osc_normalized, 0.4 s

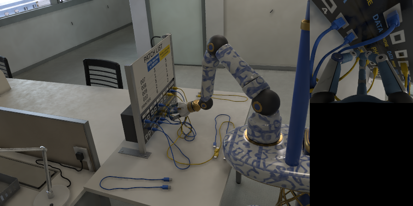R 590 -176 96, 91 -6 -41, 15 -88 45, 3, tips 0 -12 146, 1 1 140, -11 10 146. Base. Camera -5 1121 938, 41 -78 -47, -91 -40 -12

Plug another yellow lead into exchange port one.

[0.040, -0.002, 0.002, 0.000, 0.000, 0.000, 0.79, 0.000, 0.000, 0.000, 0.000, 0.000, 0.000, 0.000, 0.000, 0.000, 0.000, 0.000, 0.000]
